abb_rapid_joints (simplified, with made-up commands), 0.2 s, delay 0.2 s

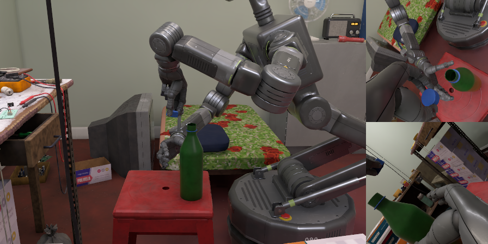R joints 58 -10 -65 58 136 -25 -23, 475 321 572, -48 88 0, 88 48 2, 96, tips 15 -12 123, 21 106 124, 4 106 125, -13 107 122, -28 104 102. L joints 83 68 -39 99 -72 103 97, 505 362 720, 19 12 -97, 37 91 19, 25, tips 15 -25 124, 25 -65 125, 6 -65 125, -10 -42 56, -22 -42 51. Torso joints 42. Camera 511 1374 996, -3 -96 -29, -100 4 0
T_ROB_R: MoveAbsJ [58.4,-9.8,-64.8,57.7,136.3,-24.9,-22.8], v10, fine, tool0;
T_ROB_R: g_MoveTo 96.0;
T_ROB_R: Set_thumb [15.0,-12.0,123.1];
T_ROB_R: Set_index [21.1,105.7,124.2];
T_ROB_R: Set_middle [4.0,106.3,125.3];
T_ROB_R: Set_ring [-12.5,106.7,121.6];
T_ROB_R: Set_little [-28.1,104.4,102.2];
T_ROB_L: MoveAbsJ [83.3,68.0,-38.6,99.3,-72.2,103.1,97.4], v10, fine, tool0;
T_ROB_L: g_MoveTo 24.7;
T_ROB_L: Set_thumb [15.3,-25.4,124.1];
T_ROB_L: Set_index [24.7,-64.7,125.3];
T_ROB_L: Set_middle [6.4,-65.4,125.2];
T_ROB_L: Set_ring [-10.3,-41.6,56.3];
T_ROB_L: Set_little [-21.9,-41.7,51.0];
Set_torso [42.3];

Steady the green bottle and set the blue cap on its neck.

T_ROB_R: MoveAbsJ [58.9,-17.3,-69.5,50.6,146.8,-21.3,-33.3], v150, fine, tool0;
T_ROB_L: MoveAbsJ [74.5,80.6,-37.0,114.8,-68.4,94.0,93.5], v400, fine, tool0;
T_ROB_L: g_MoveTo 10.1;
T_ROB_L: Set_thumb [18.3,-57.3,112.1];
T_ROB_L: Set_index [21.7,-48.6,119.4];
T_ROB_L: Set_middle [5.8,-49.8,118.9];
T_ROB_L: Set_ring [-10.3,-43.5,55.4];
T_ROB_L: Set_little [-21.4,-41.4,51.1];
